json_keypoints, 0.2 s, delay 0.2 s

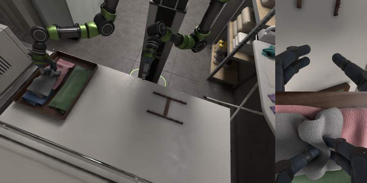R 535 -547 913, 0 0 -100, -100 -1 0, 4, tips 0 -10 143, 12 12 146, -12 12 145. L 413 11 1025, 43 3 -90, 90 7 43, 37, tips 0 28 145, 12 -26 147, -12 -26 147. Base. Camera 863 68 1628, -48 -8 -87, -33 94 9
{"right": {"points": [535.1, -546.8, 1032.8, 547.4, -546.9, 912.8, 522.9, -547.2, 912.8], "thumb": [0.0, -9.6, 143.5], "index": [11.5, 11.9, 145.9], "middle": [-11.5, 12.0, 145.1]}, "left": {"points": [361.3, 7.8, 1133.5, 438.1, 13.0, 1037.2, 386.9, 9.1, 1012.9], "thumb": [0.0, 27.7, 145.4], "index": [11.5, -26.2, 146.6], "middle": [-11.5, -26.4, 146.6]}, "base": [0.0, 0.0, 0.000]}

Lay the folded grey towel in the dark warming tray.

{"right": {"points": [528.2, -546.9, 1027.8, 556.2, -546.8, 907.8, 500.0, -547.4, 907.9], "thumb": [0.0, -28.8, 145.6], "index": [11.5, 27.7, 146.8], "middle": [-11.5, 27.8, 147.2]}, "left": {"points": [361.5, 7.2, 1133.4, 438.4, 12.5, 1037.1, 387.1, 8.6, 1012.8], "thumb": [0.0, 28.3, 145.0], "index": [11.5, -26.5, 146.2], "middle": [-11.5, -26.6, 146.1]}, "base": [0.0, -0.1, 0.000]}
